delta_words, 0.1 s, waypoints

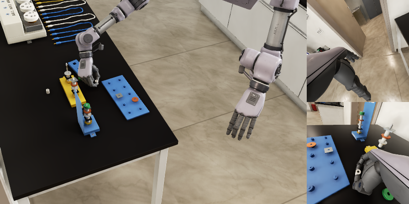R -209 1271 1402, 43 90 -4, -30 11 -95, 3, tips 16 32 108, 22 57 109, 5 43 71, -11 40 63, -27 37 57. L 349 969 897, 0 100 0, 55 0 84, 96, tips 15 12 123, 26 -105 124, 5 -106 125, -16 -106 122, -40 -102 103. Base. Camera 1285, 4 70 71, 100 -5 0

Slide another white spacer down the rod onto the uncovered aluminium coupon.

R left 5 up 40 away 1 cw 5 close 2t501504499i500496498m500500498r500500498l500500499 L right 0 B501500500
